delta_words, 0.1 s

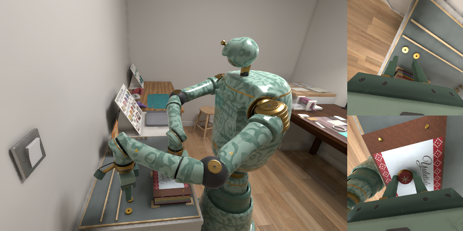R 31 592 623, 0 100 -1, -99 0 -14, 39. L -147 544 471, 1 100 0, -41 0 91, 38. Base. Camera 1462, 2 42 91, 100 -5 0

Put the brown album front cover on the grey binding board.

R right 1 up 18 away 1 tipaway 0 close 39 L right 0 tipaway 0
